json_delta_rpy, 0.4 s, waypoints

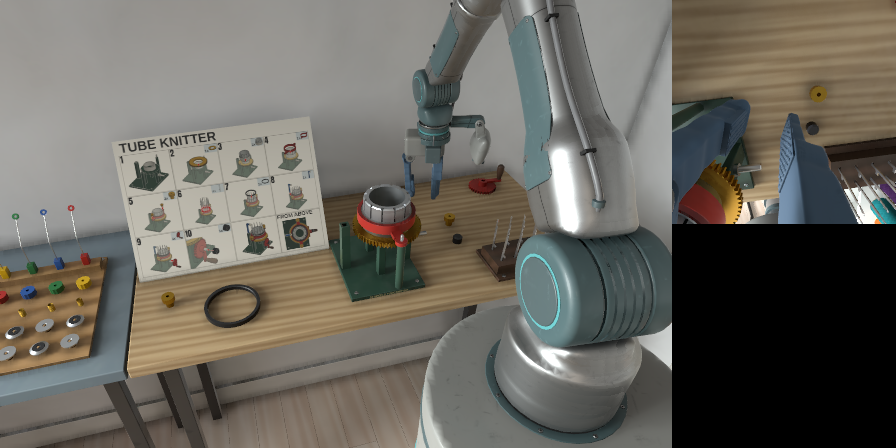R 577 91 113, 1 -5 -100, -12 -99 5, 36. Base. Camera -370 258 727, 80 4 -60, 4 -100 -3

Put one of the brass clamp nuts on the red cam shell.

{"arm": {"position": {"x": 25.8, "y": -66.1, "z": -62.2}, "rotation": {"roll": 3.6, "pitch": 1.1, "yaw": -6.0}}}
